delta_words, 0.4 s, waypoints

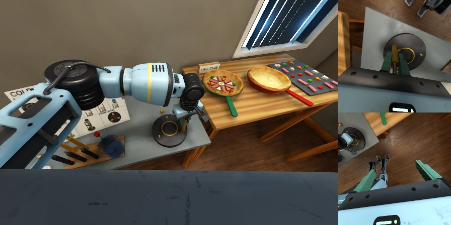R 371 84 168, 0 100 0, 100 0 -1, 110. L 74 456 284, 0 100 0, -93 0 -36, 18. Base. Head 1 54. Camera 1353, 0 80 59, 100 0 0

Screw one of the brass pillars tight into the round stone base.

R right 0 L right 0 cw 55 close 4 B500500500
